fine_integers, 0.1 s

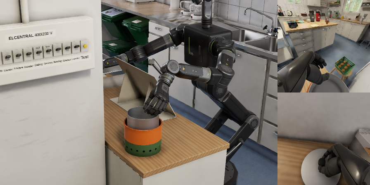R 732 -163 829, 5 51 -86, 99 -10 0, 11, tips 16 28 124, 15 65 125, 7 43 73, -10 40 65, -21 40 58. L 685 540 1032, 61 -14 -78, -22 -97 0, 23, tips 15 -28 125, 21 -66 125, 4 -66 125, -12 -66 122, -27 -68 110. Base. Camera 1454 2054 1782, -40 -84 -37, -90 43 1
73158,-16302,82910,-20233,-18242,-5596,1137,1557,2777,12437,1546,6483,12518,650,4346,7258,-956,4018,6460,-2106,3953,5787,68506,53975,103237,28728,-3226,10143,2299,1533,-2774,12459,2101,-6592,12505,414,-6553,12506,-1240,-6621,12154,-2743,-6837,10954,0,0,0

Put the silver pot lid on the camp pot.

73150,-16293,82903,-20234,-18243,-5591,0,1653,4164,12041,1737,5131,12124,651,4350,6914,-954,4016,6099,-2089,3945,5616,68493,53989,103206,28730,-3225,10137,2265,1569,-2801,12458,2098,-6523,12486,418,-6557,12577,-1221,-6647,12151,-2739,-6855,10955,14,-19,4
